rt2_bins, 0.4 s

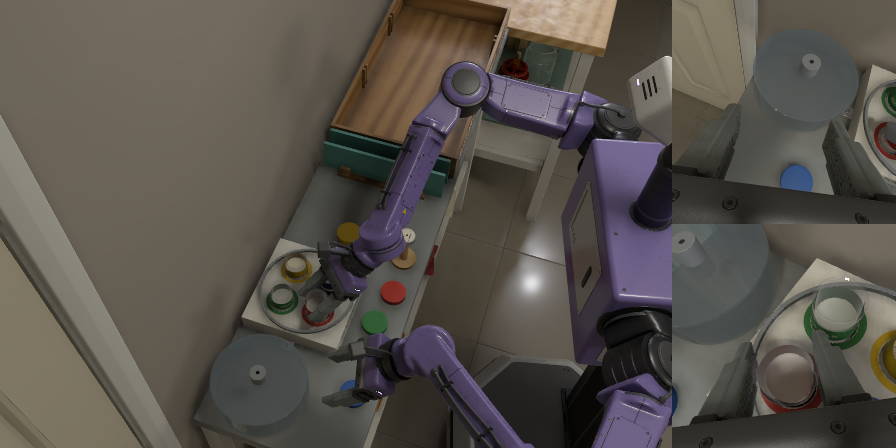R 622 44 88, 64 35 -69, 49 -87 0, 48. L 554 244 188, 73 0 -68, -1 -100 0, 73. Camera 490 764 1395, 6 -57 -82, -100 -10 -1

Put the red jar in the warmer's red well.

0 128 127 122 128 128 128 150 128 128 128 128 128 128 58
